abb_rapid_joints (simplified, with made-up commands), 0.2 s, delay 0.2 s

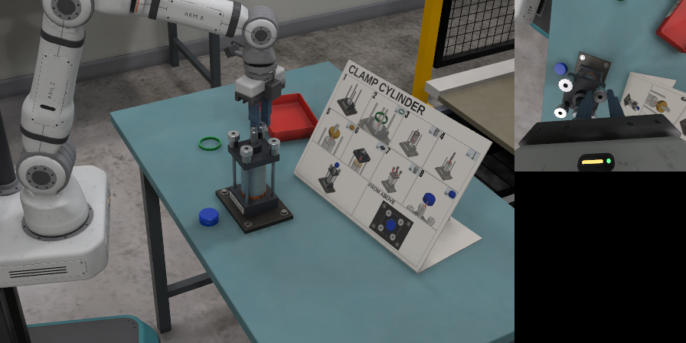R joints 6 10 96 0 73 -138, 533 -54 195, 0 0 -100, 75 67 0, 25. Torso joints 390. Camera 336 -1386 1027, 12 81 -58, 99 -14 0
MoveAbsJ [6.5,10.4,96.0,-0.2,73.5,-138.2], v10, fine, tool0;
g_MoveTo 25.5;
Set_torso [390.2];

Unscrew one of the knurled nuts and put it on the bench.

MoveAbsJ [6.5,10.2,95.0,-0.2,74.6,-164.6], v40, fine, tool0;
g_MoveTo 15.5;
